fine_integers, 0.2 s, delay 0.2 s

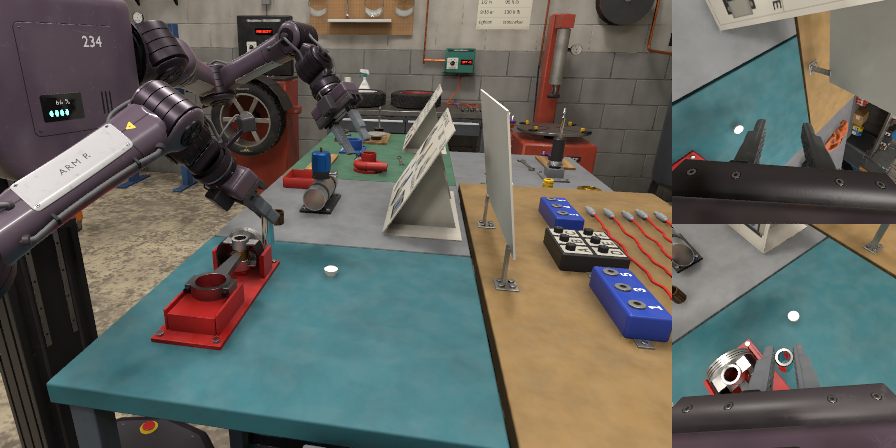R 375 152 157, 25 64 -73, 94 -35 1, 21. L 424 431 242, 63 -23 -74, 74 -9 66, 41. Base. Camera 838 -504 438, -42 84 -35, 89 45 1
37517,15234,15703,-21310,-14749,-8442,2102,42352,43102,24169,18896,15815,4794,4108,0,0,0

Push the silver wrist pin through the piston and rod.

29853,17670,15909,-19884,-16173,-7797,799,42377,43104,24179,18898,15814,4799,4108,0,-2,0
